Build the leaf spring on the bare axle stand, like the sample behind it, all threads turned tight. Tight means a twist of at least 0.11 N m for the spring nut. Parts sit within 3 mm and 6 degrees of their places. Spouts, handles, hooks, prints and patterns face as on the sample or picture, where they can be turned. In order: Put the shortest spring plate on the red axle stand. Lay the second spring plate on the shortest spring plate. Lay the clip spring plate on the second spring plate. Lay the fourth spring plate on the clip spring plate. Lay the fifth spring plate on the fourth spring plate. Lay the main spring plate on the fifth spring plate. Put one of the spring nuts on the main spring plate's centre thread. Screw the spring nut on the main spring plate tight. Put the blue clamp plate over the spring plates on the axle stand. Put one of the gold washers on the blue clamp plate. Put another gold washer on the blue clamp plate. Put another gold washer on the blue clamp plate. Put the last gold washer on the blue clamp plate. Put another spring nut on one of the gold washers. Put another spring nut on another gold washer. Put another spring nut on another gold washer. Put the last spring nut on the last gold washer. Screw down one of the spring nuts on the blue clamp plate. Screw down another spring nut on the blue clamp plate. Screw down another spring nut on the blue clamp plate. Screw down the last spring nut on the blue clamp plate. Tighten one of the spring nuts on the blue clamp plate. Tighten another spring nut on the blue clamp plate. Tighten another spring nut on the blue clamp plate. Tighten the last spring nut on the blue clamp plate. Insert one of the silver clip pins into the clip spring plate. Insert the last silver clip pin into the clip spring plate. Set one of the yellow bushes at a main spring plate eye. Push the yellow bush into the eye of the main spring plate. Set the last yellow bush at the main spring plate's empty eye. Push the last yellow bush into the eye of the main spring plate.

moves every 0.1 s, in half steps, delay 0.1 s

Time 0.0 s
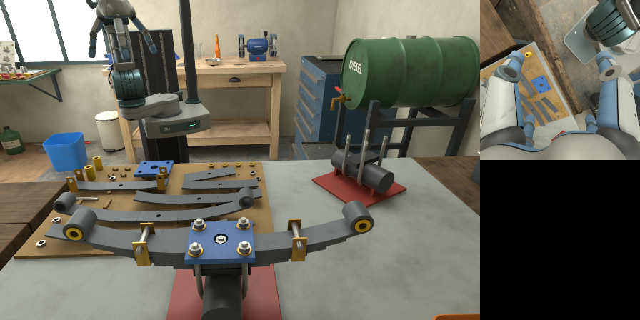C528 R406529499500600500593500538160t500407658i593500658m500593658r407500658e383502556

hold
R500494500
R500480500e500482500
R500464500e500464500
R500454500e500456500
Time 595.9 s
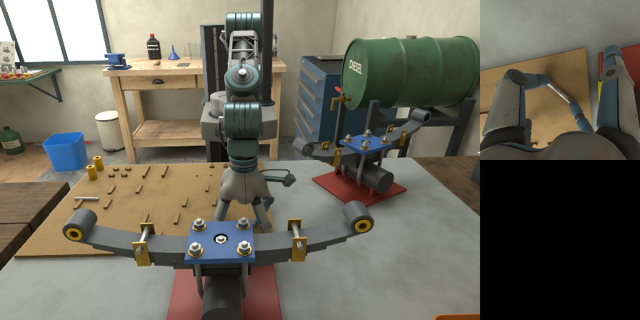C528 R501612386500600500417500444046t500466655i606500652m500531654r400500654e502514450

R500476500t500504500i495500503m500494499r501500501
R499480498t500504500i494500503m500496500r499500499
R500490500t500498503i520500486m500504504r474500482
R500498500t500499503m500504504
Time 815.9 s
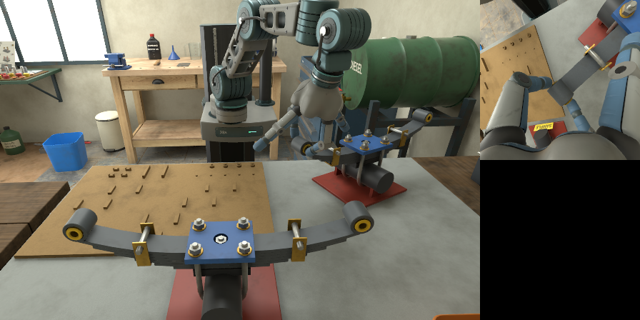C528 R537572412486595528542531415044t500468657i624500638m500531657r375500638e512507458

Rt500502499m500495498r501500501
Rt500508496i497500503m500486494r503500503
Rt500513494i494500506m500477490r507500506
Rt500515493i493500506m500478490r507500506
Ri493500506r507500506
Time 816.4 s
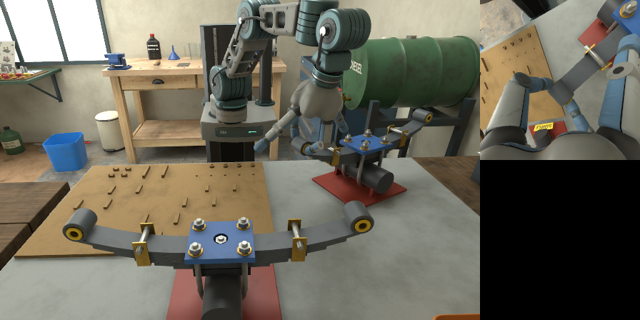C528 R537572412486595528542531415038t500470657i621500641m500527656r379500641e512507458

Rt500515494i493500506r507500505
Ri493500505m500480491r507500505
Ri494500504r507500505
Ri496500503r507500505
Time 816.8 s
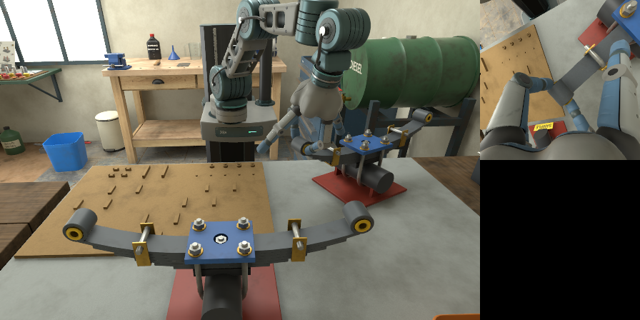C528 R537572412486595527542531415037t500470656i612500648m500527656r388500647e512507458

R500500500503500501500t500518492i495500503m500475488r507500505
R500500500506500501500t500528485m500462476r504500503
R499500503509500503500t500532481i498500501m500457470r501500501
Ri497500502r498500499
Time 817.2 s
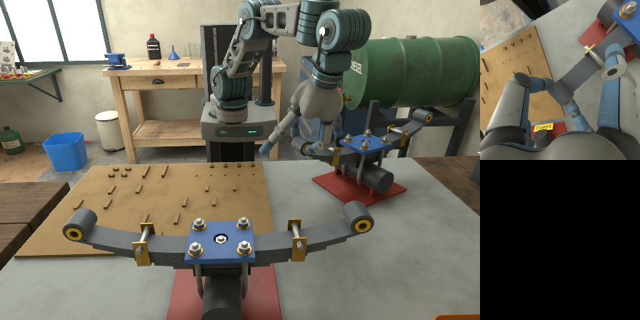C528 R537572412486595529542533415037t500471656i607500651m500526656r394500652e513508458

Ri496500502m500457470r497500498
hold
hold
Ri497500502
Ri496500502
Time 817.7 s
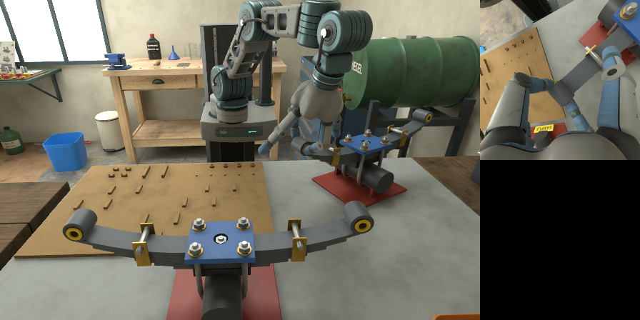C528 R536572412485594530542534416035t500472655i603500653m500526656r391500651e513508457

hold
Ri499500500
R500500500t500529483i499500500m500458471
R501500497t500528485i498500501m500460474
R504500495t500527486m500461475
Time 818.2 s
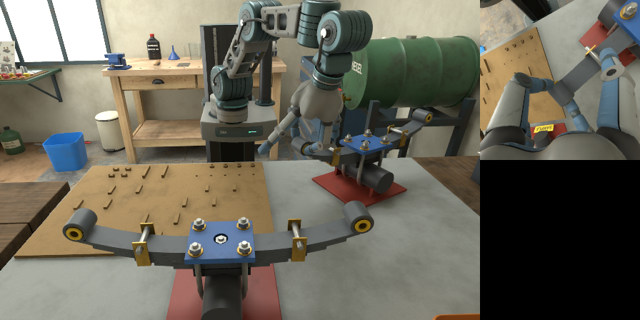C528 R536572412485594530542534416035t500472655i600500655m500526656r391500650e513509457

R505500492t500526486m500463476
R505502492t500526486m500464477
R505500492t500526486m500465478
Rm500467480
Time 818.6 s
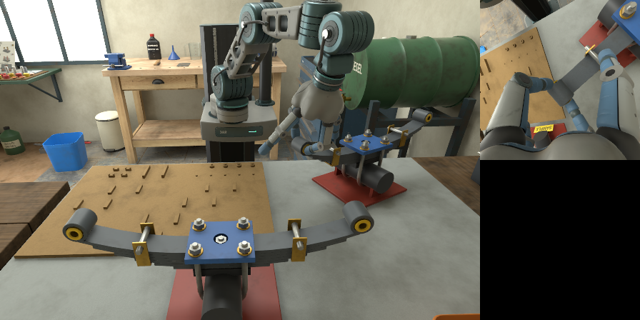C528 R537572412485594531542535416035t500470656i597500656m500525655r391500650e514510456

hold
hold
R505502492
R505502490
R505502490m500469481
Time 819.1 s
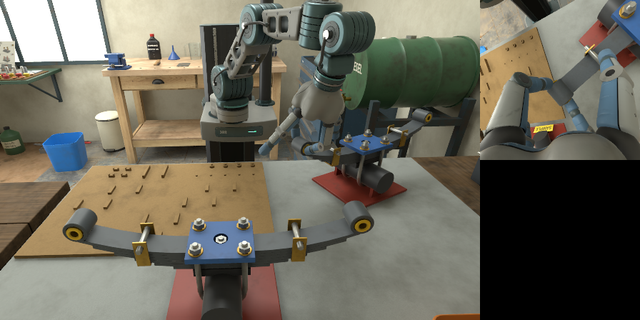C528 R537572411485594532542535416035t500469656i597500656m500524655r391500650e514510455

R505502490
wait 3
R505502490m500470482
hold
R507500488
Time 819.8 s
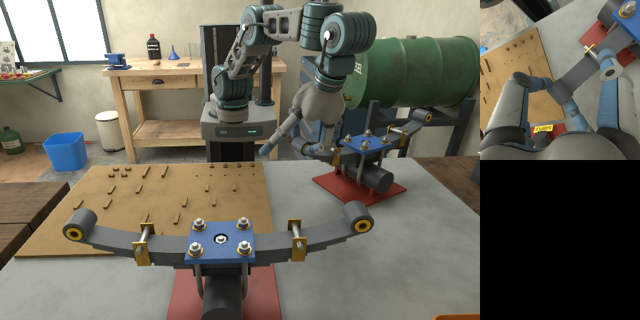C528 R537572411484593532542536416036t500468656i597500656m500523655r391500650e515511455

hold
Rt500528486m500471483
R507500488
hold
hold
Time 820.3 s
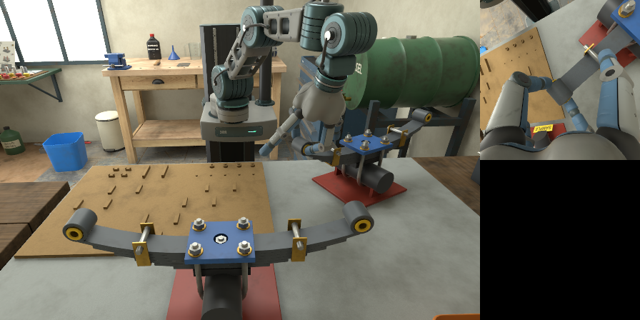C528 R537572411484593532542536416036t500468657i597500656m500522655r391500650e515512454

hold
Rm500473484
hold
hold
hold
R507500488
hold
hold
R507500488m500469479
hold
R507500488
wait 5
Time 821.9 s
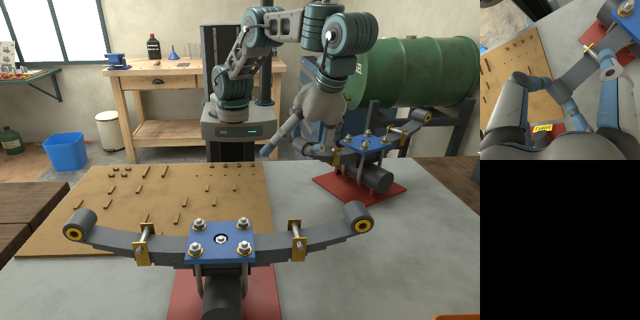C528 R537572410484593532542536416036t500467657i597500656m500522655r391500650e515512454

R505500490
hold
hold
R505500490
hold
R507500488
hold
hold
R507500488
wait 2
